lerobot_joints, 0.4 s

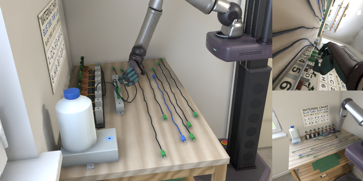R joints 5 65 -2 92 -80 -71 -51, 622 133 926, 81 44 -38, -46 89 4, 11, tips 17 28 107, 17 66 108, 7 44 74, -10 41 65, -21 40 59. Torso joints 772. Base. Camera 682 1354 1493, -9 -89 -44, -99 13 -5
{"j1.pos": 5.3, "j2.pos": 64.7, "j3.pos": -2.5, "j4.pos": 92.4, "j5.pos": -80.4, "j6.pos": -70.7, "j7.pos": -50.6, "grip.pos": 12, "thumb_x.pos": 17.4, "thumb_y.pos": 28.4, "thumb_z.pos": 106.6, "index_x.pos": 17.3, "index_y.pos": 66.0, "index_z.pos": 108.0, "middle_x.pos": 6.6, "middle_y.pos": 43.6, "middle_z.pos": 74.1, "ring_x.pos": -10.2, "ring_y.pos": 40.8, "ring_z.pos": 65.2, "little_x.pos": -21.3, "little_y.pos": 39.6, "little_z.pos": 59.1, "t1.pos": 772.4, "forward.pos": 0.0, "left.pos": 0.0, "turn_left.pos": 0.0}

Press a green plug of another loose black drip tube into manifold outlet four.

{"j1.pos": 1.7, "j2.pos": 57.6, "j3.pos": -12.2, "j4.pos": 85.2, "j5.pos": -105.0, "j6.pos": -76.5, "j7.pos": -23.7, "grip.pos": 12, "thumb_x.pos": 17.4, "thumb_y.pos": 28.5, "thumb_z.pos": 106.6, "index_x.pos": 16.5, "index_y.pos": 66.5, "index_z.pos": 107.9, "middle_x.pos": 6.6, "middle_y.pos": 43.7, "middle_z.pos": 74.2, "ring_x.pos": -10.2, "ring_y.pos": 39.9, "ring_z.pos": 65.5, "little_x.pos": -20.8, "little_y.pos": 38.7, "little_z.pos": 59.9, "t1.pos": 772.4, "forward.pos": 0.2, "left.pos": -0.1, "turn_left.pos": 0.0}
